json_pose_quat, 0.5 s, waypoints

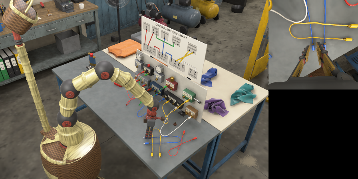R 417 -348 42, -6 8 -99, -78 -63 0, 26. Base. Camera -584 -1046 1394, 61 50 -61, 62 -78 -2
{"arm": {"position": [0.417, -0.348, 0.042], "rotation": [0.023, -0.900, 0.432, 0.047], "gripper": 0.026}, "base": [0.000, 0.000, 0.000]}

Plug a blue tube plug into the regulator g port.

{"arm": {"position": [0.419, -0.348, 0.020]}}
